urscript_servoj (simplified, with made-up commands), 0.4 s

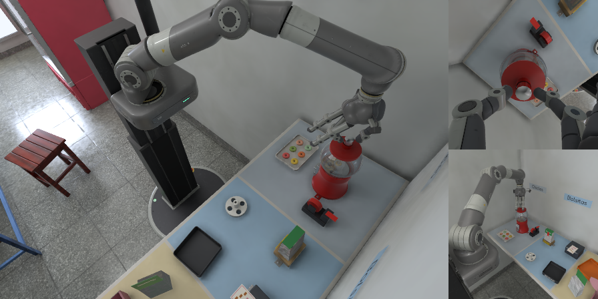R joints -38 58 -19 52 -8 85 135, 694 361 314, 0 -1 -100, -73 -68 0, 38, tips 0 -32 176, 30 124 157, 0 29 178, -30 125 157. Torso joints 972. Base. Camera 844 -280 1012, -49 37 -79, 70 71 -10
servoj([-0.6655, 1.0192, -0.3348, 0.9128, -0.1366, 1.4867, 2.3483])
rq_move(192)
set_thumb([0.000, -0.032, 0.176])
set_index([0.030, 0.124, 0.157])
set_middle([0.000, 0.029, 0.178])
set_ring([-0.030, 0.125, 0.157])
set_torso([0.972])
set_base([0.000, 0.000, 0.0000])

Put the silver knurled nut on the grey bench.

servoj([-0.6644, 1.0192, -0.3327, 0.9118, -0.1398, 1.4872, 2.3409])
rq_move(210)
set_thumb([0.000, -0.026, 0.176])
set_middle([0.000, 0.024, 0.178])
set_ring([-0.030, 0.124, 0.157])
set_base([0.000, 0.000, -0.0001])
